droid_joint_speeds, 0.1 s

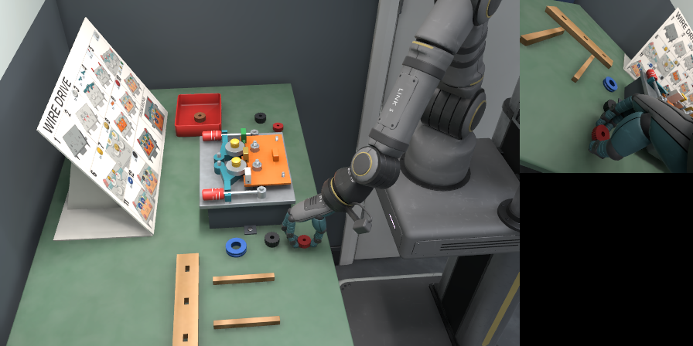R joints -45 9 -2 137 -70 33 118, 370 175 834, 0 0 -100, 97 -26 1, 21, tips 13 21 105, 21 53 106, 5 55 106. Torso joints 484. Base. Camera 507 832 1583, -6 -75 -66, -100 8 0

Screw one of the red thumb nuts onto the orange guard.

[0.01, -0.02, 0.01, -0.02, 0.05, 0.02, -0.06, 0.93, 0.003, 0.063, -0.012, 0.001, -0.029, -0.004, 0.000, 0.000, 0.000, 0.000, 0.000, 0.000, 0.00]
